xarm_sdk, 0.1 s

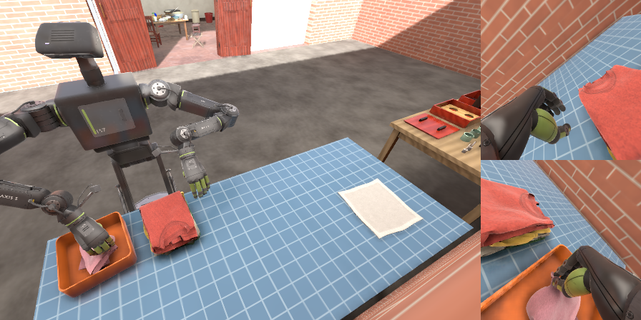R 474 -118 851, -3 6 -100, 89 46 1, 0, tips 17 36 125, 21 51 126, 3 48 124, -13 47 121, -28 49 109. L 448 221 932, 17 1 -99, -98 -2 -17, 26, tips 15 -26 124, 21 -67 125, 4 -68 125, -13 -68 121, -28 -70 109. Base. Camera 1016 139 1607, -66 32 -68, 44 90 0
right.set_servo_cartesian([473.7, -117.9, 850.7, 179.7, -3.9, 117.7])
right.set_gripper_position(0)
right.move_thumb(16.7, 36.3, 124.8)
right.move_index(21.0, 51.4, 126.0)
right.move_middle(3.4, 48.4, 124.1)
right.move_ring(-12.9, 46.7, 121.2)
right.move_little(-28.0, 49.1, 109.3)
left.set_servo_cartesian([448.4, 221.2, 932.2, -170.1, 0.1, -88.6])
left.set_gripper_position(231)
left.move_thumb(15.1, -26.4, 124.3)
left.move_index(20.9, -67.5, 125.2)
left.move_middle(4.1, -67.6, 125.4)
left.move_ring(-12.6, -68.2, 121.2)
left.move_little(-27.9, -70.1, 108.9)
base.move(0.0, 0.0, 0.0)

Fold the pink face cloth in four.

right.set_servo_cartesian([471.1, -123.4, 872.8, 180.7, -4.6, 117.2])
right.move_thumb(19.3, 68.9, 109.5)
right.move_index(19.3, 31.0, 116.9)
right.move_middle(4.5, 41.9, 120.7)
right.move_ring(-12.8, 46.5, 121.1)
right.move_little(-28.0, 49.8, 109.3)
left.set_servo_cartesian([448.5, 221.2, 932.1, -170.1, 0.1, -88.6])
left.set_gripper_position(229)
left.move_thumb(15.2, -25.8, 124.1)
left.move_index(20.8, -67.3, 125.2)
left.move_middle(4.1, -67.4, 125.3)
left.move_ring(-12.5, -68.2, 121.2)
base.move(0.0, -0.1, 0.0)
